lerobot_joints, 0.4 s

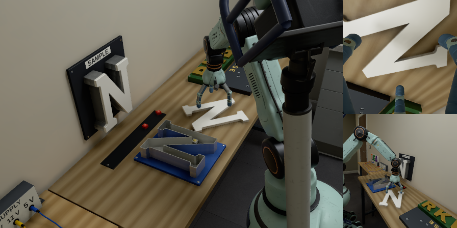R joints 51 28 96 10 51 -51, 314 -400 939, 0 1 -100, 99 -11 0, 127, tips 0 -72 146, 62 36 147, -62 36 147. Torso joints 248. Base. Camera -49 793 1798, 34 -72 -60, -92 -39 -5
{"j1.pos": 51.0, "j2.pos": 27.9, "j3.pos": 95.9, "j4.pos": 9.6, "j5.pos": 51.0, "j6.pos": -50.6, "grip.pos": 90, "thumb_x.pos": 0.0, "thumb_y.pos": -71.7, "thumb_z.pos": 146.5, "index_x.pos": 62.1, "index_y.pos": 35.7, "index_z.pos": 146.6, "middle_x.pos": -61.9, "middle_y.pos": 35.9, "middle_z.pos": 146.8, "t1.pos": 248.3, "forward.pos": 0.0, "left.pos": 0.0, "turn_left.pos": 0.0}

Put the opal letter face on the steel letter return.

{"j1.pos": 54.9, "j2.pos": 36.6, "j3.pos": 88.4, "j4.pos": 9.8, "j5.pos": 50.3, "j6.pos": -42.9, "grip.pos": 90, "thumb_x.pos": 0.0, "thumb_y.pos": -71.9, "thumb_z.pos": 146.4, "index_x.pos": 62.6, "index_y.pos": 35.6, "index_z.pos": 146.7, "middle_x.pos": -62.2, "middle_y.pos": 36.1, "middle_z.pos": 146.7, "t1.pos": 248.3, "forward.pos": -0.1, "left.pos": 0.1, "turn_left.pos": 0.0}
